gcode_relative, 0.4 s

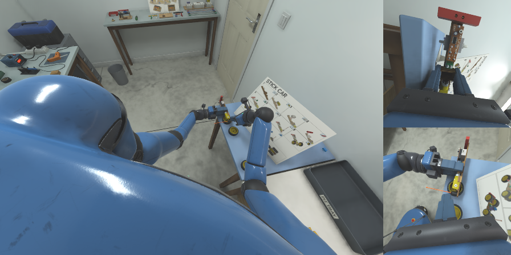R 590 48 916, 26 51 -82, 90 -43 1, 0. L 687 123 838, 67 -74 0, 0 0 100, 32. Base. Camera 88 34 1556, 43 26 -86, 52 -86 0

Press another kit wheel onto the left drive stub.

T1 G91 G1 X-33.7 Y-20.4 Z11.2 A13.9 B-6.4 C-0.8 S1.4
T2 G91 G1 X0.0 Y0.0 Z0.0 A0.0 B0.0 C0.0 S0.0
